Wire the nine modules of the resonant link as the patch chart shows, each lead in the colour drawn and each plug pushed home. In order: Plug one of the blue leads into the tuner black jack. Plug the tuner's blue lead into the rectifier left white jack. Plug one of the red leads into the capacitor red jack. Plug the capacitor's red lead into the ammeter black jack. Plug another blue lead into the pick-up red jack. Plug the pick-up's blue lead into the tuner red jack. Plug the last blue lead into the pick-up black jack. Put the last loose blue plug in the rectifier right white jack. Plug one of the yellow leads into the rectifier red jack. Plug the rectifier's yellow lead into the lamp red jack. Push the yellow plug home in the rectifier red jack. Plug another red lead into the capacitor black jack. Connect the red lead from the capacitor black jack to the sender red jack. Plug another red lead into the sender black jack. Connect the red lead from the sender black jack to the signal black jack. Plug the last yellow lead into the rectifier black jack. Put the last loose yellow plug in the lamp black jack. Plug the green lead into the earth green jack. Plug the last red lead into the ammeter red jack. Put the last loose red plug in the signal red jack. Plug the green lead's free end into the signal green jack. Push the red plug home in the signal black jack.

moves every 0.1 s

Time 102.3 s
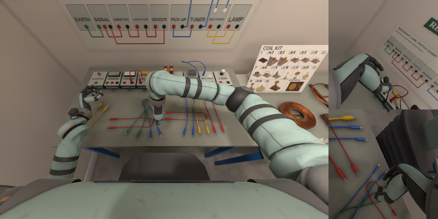C559 R489619309471589535528543414011t514523591i514557591m505536562e564577306 L430595334566500575575500434012t515477590i514443591m505463562e410616215 E500555

R478510467499422476500e425459507
R491508478497433475500e435463498
R499505487497446476500e446470492
R502502494497461480500e459478490
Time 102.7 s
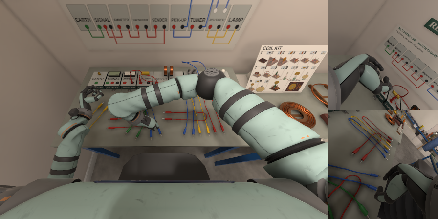C559 R484624298487599504598513487011t514523591i514557591m505536562e535561307 L430595334566500575575500434012t515477590i514443591m505463562e411616215 E500555

R502499498497476486500e473485492
R502499499498489493500
R501499499500497498500
hold
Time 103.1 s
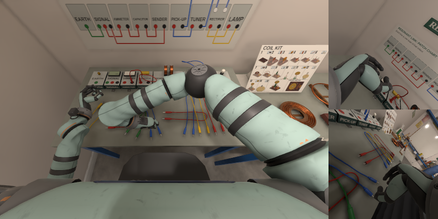C559 R484624298501600500600500510011t514523591i514557591m505536562e528557305 L430595334566500575575500434012t515477590i514443591m505463562e411616215 E500555

hold
hold
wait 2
R502498499
hold
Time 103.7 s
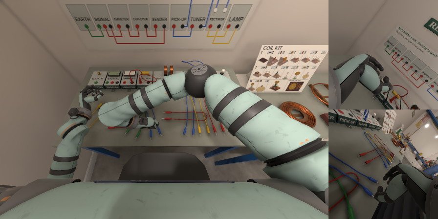C559 R485624298500600500600500509011t514523591i514557591m505536562e528557305 L430595334566500575575500434012t515477590i514443591m505463562e411616215 E500555

R502499499
hold
hold
R501505499
R501513499
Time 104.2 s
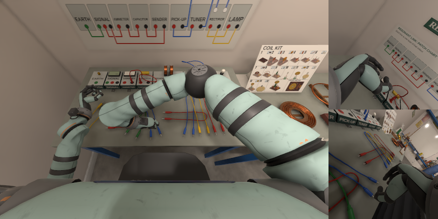C559 R485624298500600500600500509011t514523591i514557591m505536562e528558305 L430595334566500575575500434012t515477590i514443591m505463562e411616215 E500555

R501520499
R501526498
R501528498500501501500
R501526498
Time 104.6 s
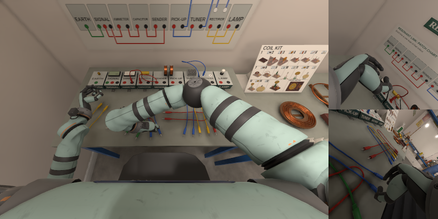C559 R485637297500600500600500508011t514523591i514557591m505536562e528568302 L430595334566500575575500434012t515477590i514443591m505463562e411616215 E500555

R501521498
R501515498
R501510499
R501506500
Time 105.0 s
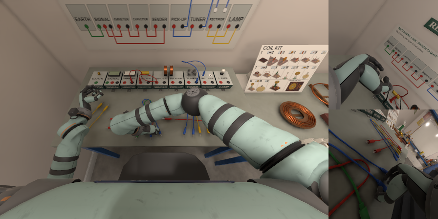C559 R485644297500600500600500508011t514523591i514557591m505536562e528574299 L430595334566500575575500434012t515477590i514443591m505463562e410616215 E500555

R501502499
R501500499
hold
Ri500500501
Rt500504500i500496501
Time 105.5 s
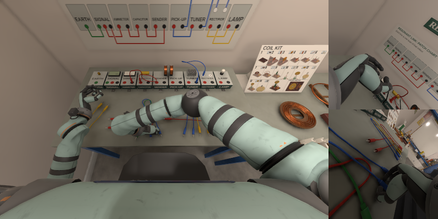C559 R485645297500600500600500508011t514523591i514556591m505536562e528575299 L430595334566500575575500434012t515477590i514443591m505463562e410616216 E500555

hold
Rt500504500i500495500
R501499499i500495500
Ri500495500
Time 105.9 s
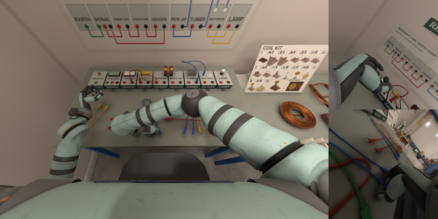C559 R485645297500600500600500508004t515527591i515551591m505536562e528575299 L430595334566500575575500434012t515477590i514443591m505463562e410616215 E500555

Rt500502500i500495500
Ri500495500
Rt501502498i501497498
Rt501510493i502490493m500500498
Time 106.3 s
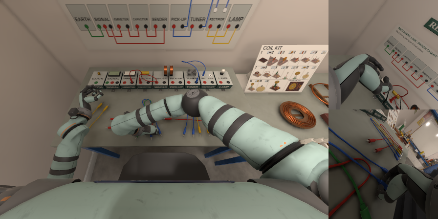C559 R485645297500600500600500508002t515527591i515548592m505536562e528575299 L430595334566500575575500434012t515477590i514443591m505463562e410616215 E500555

Rt503518488i504484488m500500497
Rt502519488i504483488
Rt503519489i504482488m500500497
Rm500500497
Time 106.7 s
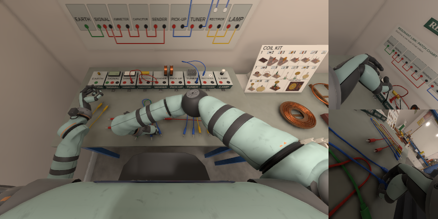C559 R485645297500600500600500508000t515530589i516547590m505537559e528575299 L430595334566500575575500434012t515477590i514443591m505463562e411616215 E500555

hold
Ri504482487m500500497
R501496499
R501491499
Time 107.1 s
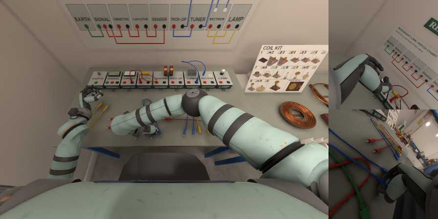C559 R485644297500600500600500508000t515530589i516547591m505537556e528575299 L430595334566500575575500434012t515477590i514443591m505463562e411616215 E500555

R501483500m500500498
R501473501
R502466506503499501500
R503463513506498503500m500501498
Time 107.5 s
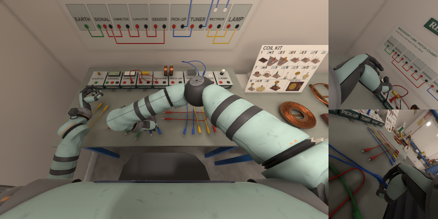C559 R485634299499600502600501509000t515530589i516547591m505537554e529565303 L430595334566500575575500434012t515477590i514443591m505463562e411616215 E500555

R504462521509496504500
R506461528512495505500
R506460531514494506500e519475511
R506460532515494507500
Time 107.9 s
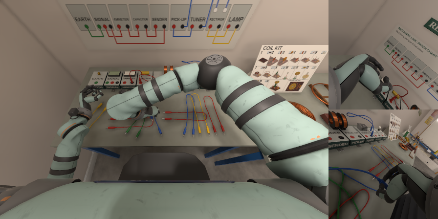C559 R487615313488597521598508519000t515530589i516547591m505538552e536553309 L430595334566500575575500434012t515477590i514443591m505463562e411616215 E500555

R508463531516494507500
R510468528516494506500e522476507
R513473524516494507500e524480506
R516477520516493507500e528491505
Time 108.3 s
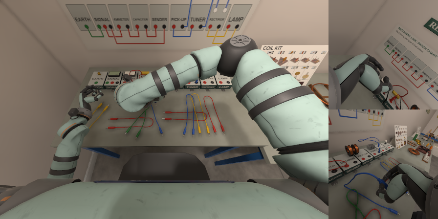C559 R491602326475587542594512530000t515530589i516547591m505538552e546543312 L430595334566500575575500434012t515477590i514443591m505463562e411616215 E500555

R517481518516493507500
R518483518516494507500
R519488523516494507500
R519495530516494508500
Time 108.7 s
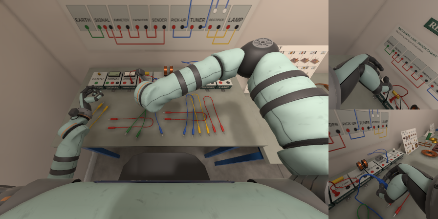C559 R498596336461572558589514543000t515530589i516547591m505538552e561546313 L430595334566500575575500434012t515477590i514443591m505463562e410616215 E500555

R520502537516494508500
R521506544517493507500
R521510546517493507500
R520513544517493507500
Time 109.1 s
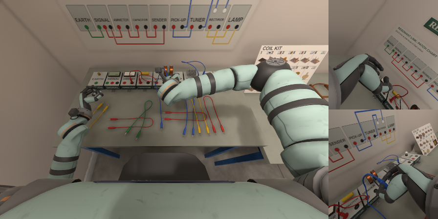C559 R507599356448551569583511554000t515530589i516547591m505538552e578557310 L430595334566500575575500434012t515477590i514443591m505463562e410616215 E500555

R518515541517493508500
R516518536516493508500
R514521531516493508500
R513524528515493508500e504522494
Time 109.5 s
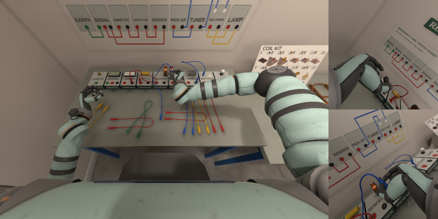C559 R513607372437527572576505565000t515530589i516547591m505538552e584561308 L430595334566500575575500434012t515477590i514443591m505463562e410616215 E500555

R511525523513494506500
R508526518510496504500t503518490i504481486
R504525514507497503500
R502525511505498502500
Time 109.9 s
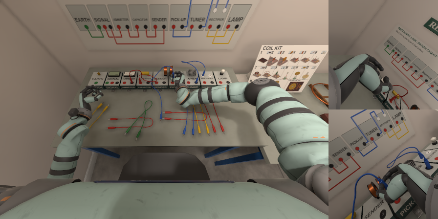C559 R515617380431513571572500570000t515530589i516547591m505538552e581571306 L430595334566500575575500434012t515477590i514443591m505463562e410616215 E500555

R500521508503499502500
R500515505
R501508502500500501500
hold
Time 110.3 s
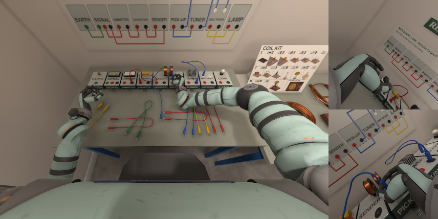C559 R515623382430511571571500570000t515530589i516546591m505538552e577576305 L430595334566500575575500434012t515477590i514443591m505463562e410616215 E500555

hold
hold
R499501499
R499504498
R500506498
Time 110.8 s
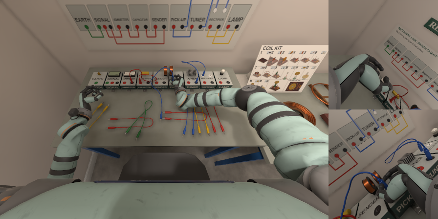C559 R515625382430511571571500570000t515530589i516546591m505538552e576577304 L430595334566500575575500434012t515477590i514443591m505463562e410616215 E500555

R500506498
R500505498
R501503498
R501501499
